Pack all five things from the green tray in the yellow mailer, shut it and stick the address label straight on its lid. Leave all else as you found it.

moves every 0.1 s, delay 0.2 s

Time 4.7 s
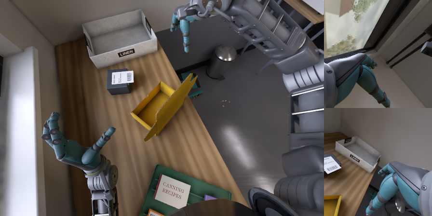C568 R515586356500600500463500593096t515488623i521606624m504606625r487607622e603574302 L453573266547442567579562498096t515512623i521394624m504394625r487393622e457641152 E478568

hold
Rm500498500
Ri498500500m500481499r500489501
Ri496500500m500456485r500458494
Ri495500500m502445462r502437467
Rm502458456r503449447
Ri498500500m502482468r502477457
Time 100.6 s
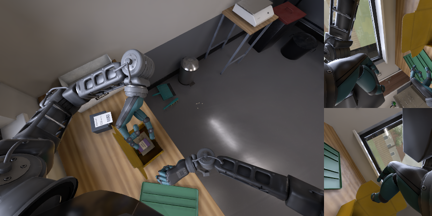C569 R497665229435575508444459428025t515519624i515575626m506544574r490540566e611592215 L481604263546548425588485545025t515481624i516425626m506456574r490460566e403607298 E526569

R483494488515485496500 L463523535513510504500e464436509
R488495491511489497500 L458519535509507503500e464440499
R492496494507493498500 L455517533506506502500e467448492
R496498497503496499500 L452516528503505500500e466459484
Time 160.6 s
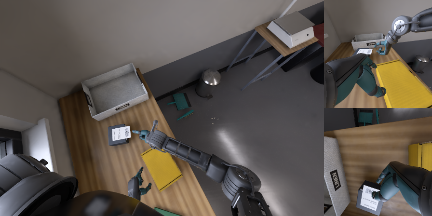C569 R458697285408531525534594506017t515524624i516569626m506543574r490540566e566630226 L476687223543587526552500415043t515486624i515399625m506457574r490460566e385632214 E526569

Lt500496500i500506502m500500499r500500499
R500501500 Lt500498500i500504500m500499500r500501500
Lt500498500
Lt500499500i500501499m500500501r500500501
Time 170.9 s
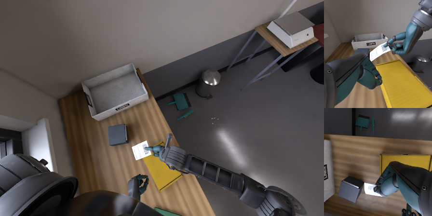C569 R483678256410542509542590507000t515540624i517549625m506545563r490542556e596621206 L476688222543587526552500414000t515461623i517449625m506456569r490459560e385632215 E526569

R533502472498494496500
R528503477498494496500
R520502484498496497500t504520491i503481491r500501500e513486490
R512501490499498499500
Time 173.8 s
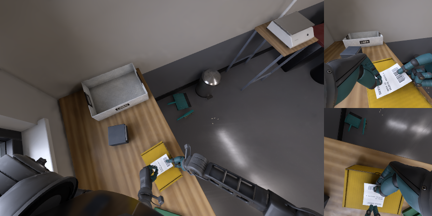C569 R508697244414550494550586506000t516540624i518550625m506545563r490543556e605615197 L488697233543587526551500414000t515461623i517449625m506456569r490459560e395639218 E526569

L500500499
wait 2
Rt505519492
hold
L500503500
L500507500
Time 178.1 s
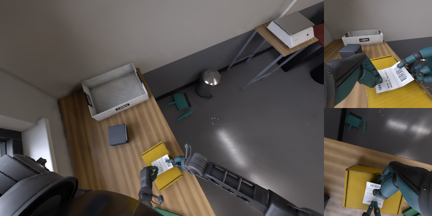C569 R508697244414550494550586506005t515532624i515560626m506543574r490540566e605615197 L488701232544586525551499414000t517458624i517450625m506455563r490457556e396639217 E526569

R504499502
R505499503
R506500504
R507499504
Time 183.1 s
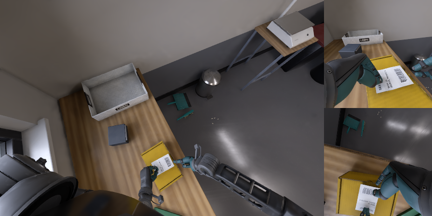C569 R520698245414550494550586506006t515531624i516562625m506544574r490540566e609610194 L488702232544586526551499414000t517458624i517450625m506455563r490457556e396639217 E526569

R500519508
R498515504
R497512501
R497509499
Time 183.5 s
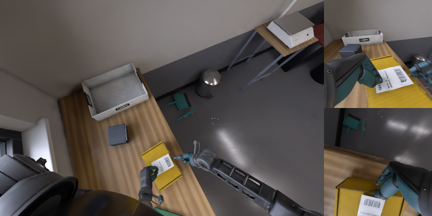C569 R520706250414550494550587506007t515531624i516562625m506544574r490540566e606614197 L488702232544586526551499414000t517458624i517450625m506455563r490457556e396639217 E526569

R498506499
hold
Rt500502500
hold
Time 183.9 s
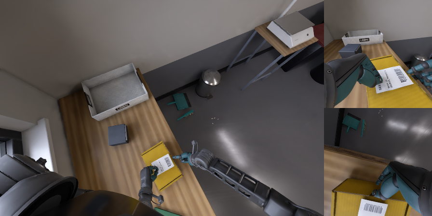C569 R519709249414550494550587506008t515529624i516562625m506544574r490540566e605615197 L488702232544586525551499414000t517458624i517450625m506455563r490457556e396639217 E526569

Rt500503500
hold
R499501499500500500500t500504500 L502506502
Rt500504499 L504505504
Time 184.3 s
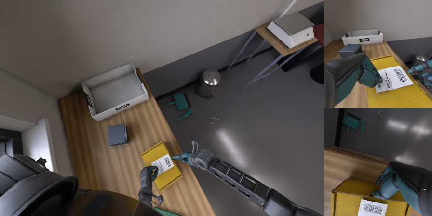C569 R519709249414550494550587506008t515529625i516562625m506544574r490540566e605615197 L488702232544586526551499414000t517458624i517450625m506455563r490457556e396639217 E526569

Rt500504499 L509504507
Rt500505499 L512504509
Rt500505499 L513504510
L513503509
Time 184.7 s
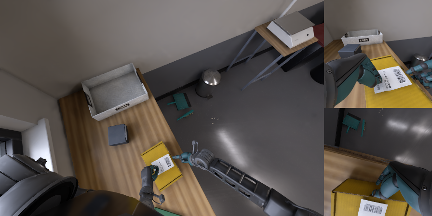C569 R519709250413550494549587506008t515530625i516562625m506544574r490540566e605615197 L490702234543587525551500414000t516457623i517449626m506455563r490457556e398640217 E526569

Rt500506499 L513503509
L515504510t504478490
Rt500506498 L516504512
L514504510
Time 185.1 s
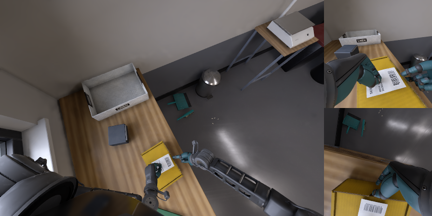C569 R519709249413550495549587506007t515530625i516562625m506544574r490540566e605615197 L494701236543587525551500414000t513456623i517449626m506455563r490457556e401641218 E526569

L514503509t504482491i505523489m500499499r500499499
L513502508t503491496i503514495m500499497r500499498
L513503508t501500499i501505498r500499498
L513503509t501500499i501503499m500501501r500501501
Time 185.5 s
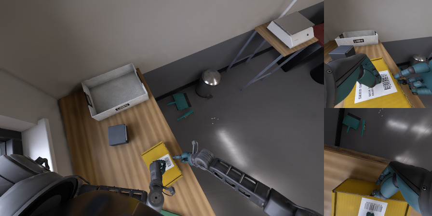C569 R519709249413550494549587506008t515530624i516562625m506544574r490540566e605615197 L501702241543587525551500414000t514457623i517449626m506454562r490456555e407644218 E526569

Rt501507499 L510503507t500500499m500501504r500502503
L507503504t501494498i501505498m500502506r500502505
Lt501485494i502515493m500501504
L501503501t502477489i504522488m500500501r500500501
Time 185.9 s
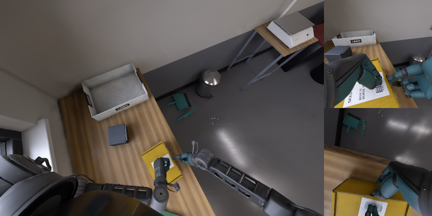C569 R519709250413550494549587506007t515530624i516562625m506544574r490540566e605615197 L506702244543587525551500414000t515460623i518450625m506455563r490458556e411645219 E526569

Lt502481491i504517491m500499498r500499498
Lt501490495i503508496m500500497
Rt500508498 Lt500500499i502499500m500500497r500499498
L499504501t500502500i502498501m500500499
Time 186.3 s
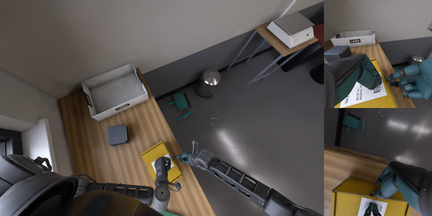C569 R519709249413550494549587506007t515530625i516562625m506544574r490540566e605615197 L507702244543587525551500414000t514459622i517451625m506456565r490458558e411645219 E526569

L499505501m500500502r500501501
Rt500508497 L499506501t500493497i501509496m500500504r500501503
Lt501483493i503519490m500500503r500501502
Lt502479491i503523488m500500499r500499500
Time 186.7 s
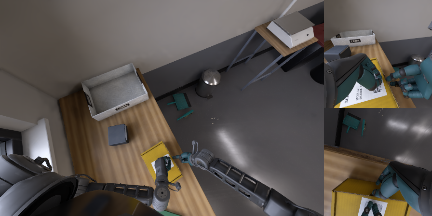C569 R519709250413550494549587506007t515531625i516562625m506544574r490540566e605615197 L507703244543586525551500414000t515460621i519448626m506456564r490458557e411645219 E526569

Lt502479492r500499498
hold
Lt500505503i500497502m500501510r500503508
Rt500509498 L497505500t500504503i500498501
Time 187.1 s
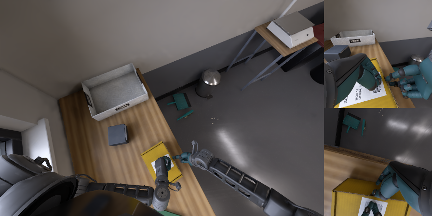C569 R519709249413549494549587506007t515531624i516562625m506544574r490540566e605615197 L507703244544586525551499414000t514458621i517450624m507456564r490457557e412645219 E526569

R502501500 L497503500t500503503
R505500502 L498499500t500501502
R510497504 L498492499t500500501
R514494506t500502499i499506500 L496484496t500499501i500501500
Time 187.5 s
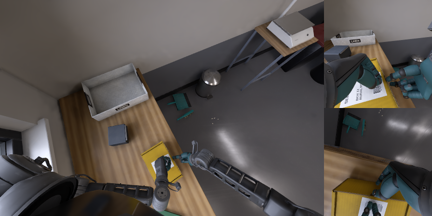C568 R522708254413549494549587507007t515531624i516562625m506544574r490540566e608614202 L509701249543586526551500414000t515459624i517447626m507457574r490460565e414643223 E526569

R515487508499500500500t500480502i499517500 L490479490t500504501i499495501
R516481510t500477502e510484501 L482478485t500517501i498483501
R517475510i500511500 L475479479t500525499i499477499
R515472509t500492500 L470480475t500522499i499478499e473489494
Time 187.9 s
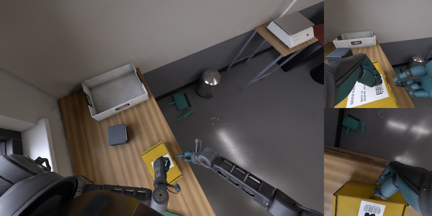C569 R523705253413550494550587505016t515527624i515572626m506544574r490540566e606610197 L502695242543587525551500414000t515461625i516445627m507457574r490460566e404642217 E526569

R512472507 L468480472t500513499i500487498
R510475507 L468479473501500501500
R507481505500500500500 L469481474
R504488503 L472483477
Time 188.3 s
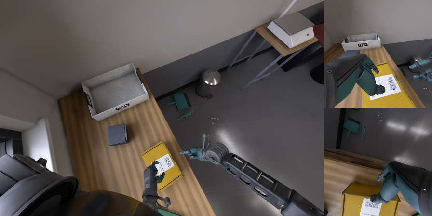C569 R531694256414550494550587506031t515515624i515579626m506544574r490540566e612604195 L491686231543587525551500414031t515485624i515421626m507457574r490460566e394637213 E526569

R502494501 L479487483
L486492488
R500500500 L494496494
L498499498
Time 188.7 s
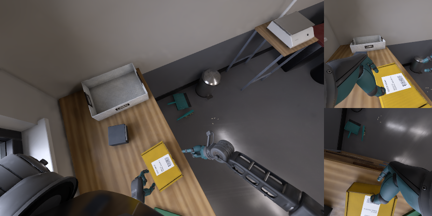C569 R533689257414550494550587505032t515515624i515579626m506544574r490540566e613602195 L480679223542587526551501414032t515486624i515420625m507457574r490460566e386632211 E526569

hold
hold
hold
hold
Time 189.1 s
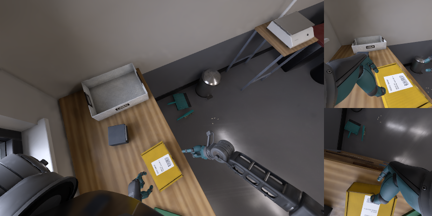C569 R532689257414550494550587505032t515515624i515579626m506544574r490540566e613602195 L479679221542587526551501414032t515486624i515420625m507457574r490460566e386632211 E526569

hold
hold
hold
hold
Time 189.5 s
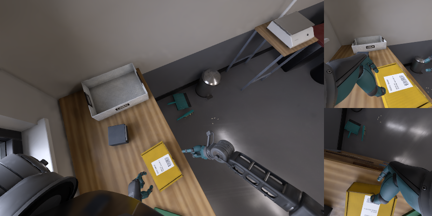C569 R532689257414550494550587505032t515515624i515579626m506544574r490540566e613602195 L479679221542587526551501414032t515486624i515420625m507457574r490460566e386632211 E526569

hold
hold
hold
hold
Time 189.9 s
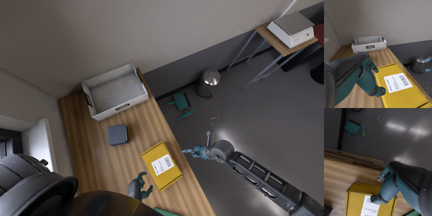C569 R532689257414550494550587505032t515515624i515579626m506544574r490540566e613602195 L479679221542587526551501414032t515486624i515420625m507457574r490460566e386632211 E526569

done
